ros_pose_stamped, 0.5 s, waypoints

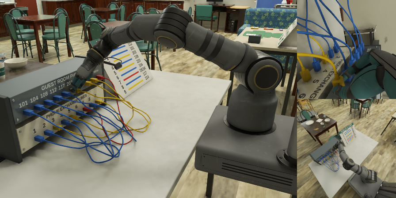R 637 69 979, 54 6 -84, -8 100 2, 5, tips 14 26 104, 14 50 106, 5 37 52. Base. Camera 48 768 1312, 37 -84 -39, -91 -40 0
pose: {position: {x: 0.6370, y: 0.0695, z: 0.9787}, orientation: {x: -0.036, y: 0.958, z: 0.023, w: 0.285}}
gripper: {position: 0.0047}
thumb: {thumb_x: 0.0143, thumb_y: 0.0264, thumb_z: 0.1043}
index: {index_x: 0.0140, index_y: 0.0500, index_z: 0.1058}
middle: {middle_x: 0.0051, middle_y: 0.0374, middle_z: 0.0525}
base: {forward: 0.0000, left: 0.0000, turn_left: 0.000}

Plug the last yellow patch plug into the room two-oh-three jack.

pose: {position: {x: 0.6408, y: 0.0686, z: 0.9785}, orientation: {x: -0.035, y: 0.957, z: 0.022, w: 0.286}}
gripper: {position: 0.0000}
thumb: {thumb_x: 0.0173, thumb_y: 0.0565, thumb_z: 0.0892}
index: {index_x: 0.0197, index_y: 0.0198, index_z: 0.0887}
middle: {middle_x: 0.0051, middle_y: 0.0374, middle_z: 0.0535}
base: {forward: 0.0001, left: 0.0000, turn_left: 0.000}
